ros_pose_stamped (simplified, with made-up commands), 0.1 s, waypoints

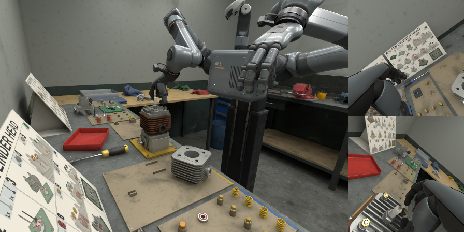R 514 -62 190, 0 -2 -100, -11 -99 1, 14, tips 17 25 108, 26 68 109, 6 44 75, -13 40 67. L 539 371 326, 0 0 -100, -100 0 0, 96, tips 17 13 122, 29 -106 123, 6 -107 125, -18 -107 121. Base. Camera 976 585 379, -62 -73 -29, -77 64 4
right_pose: {position: {x: 0.5137, y: -0.0624, z: 0.1899}, orientation: {x: 0.998, y: -0.056, z: 0.001, w: 0.007}}
right_gripper: {position: 0.0138}
right_thumb: {thumb_x: 0.0174, thumb_y: 0.0253, thumb_z: 0.1078}
right_index: {index_x: 0.0258, index_y: 0.0675, index_z: 0.1090}
right_middle: {middle_x: 0.0056, middle_y: 0.0437, middle_z: 0.0754}
right_ring: {ring_x: -0.0131, ring_y: 0.0402, ring_z: 0.0671}
left_pose: {position: {x: 0.5394, y: 0.3709, z: 0.3264}, orientation: {x: -0.708, y: 0.707, z: 0.002, w: 0.001}}
left_gripper: {position: 0.0960}
left_thumb: {thumb_x: 0.0170, thumb_y: 0.0127, thumb_z: 0.1219}
left_index: {index_x: 0.0291, index_y: -0.1060, index_z: 0.1235}
left_middle: {middle_x: 0.0056, middle_y: -0.1070, middle_z: 0.1246}
left_ring: {ring_x: -0.0180, ring_y: -0.1070, ring_z: 0.1210}
base: {forward: 0.0000, left: 0.0000, turn_left: 0.000}

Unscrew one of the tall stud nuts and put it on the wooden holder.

right_pose: {position: {x: 0.5099, y: -0.0671, z: 0.1799}, orientation: {x: 0.998, y: -0.055, z: 0.001, w: 0.007}}
right_gripper: {position: 0.0129}
right_thumb: {thumb_x: 0.0170, thumb_y: 0.0254, thumb_z: 0.1073}
right_index: {index_x: 0.0256, index_y: 0.0672, index_z: 0.1092}
right_middle: {middle_x: 0.0056, middle_y: 0.0437, middle_z: 0.0753}
right_ring: {ring_x: -0.0130, ring_y: 0.0402, ring_z: 0.0670}
left_pose: {position: {x: 0.5394, y: 0.3714, z: 0.3263}, orientation: {x: -0.708, y: 0.707, z: 0.001, w: 0.001}}
left_thumb: {thumb_x: 0.0168, thumb_y: 0.0126, thumb_z: 0.1220}
left_middle: {middle_x: 0.0056, middle_y: -0.1069, middle_z: 0.1246}
